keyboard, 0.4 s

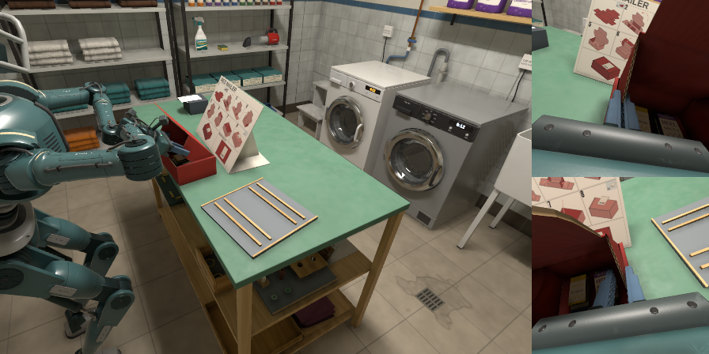R -274 562 961, 68 59 44, 52 3 -85, 18. L -389 585 1136, 79 23 57, 59 -3 -80, 2. Base. Camera 697, 2 57 82, 100 -4 0

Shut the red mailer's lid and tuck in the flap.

R> r1 z38 L> x2
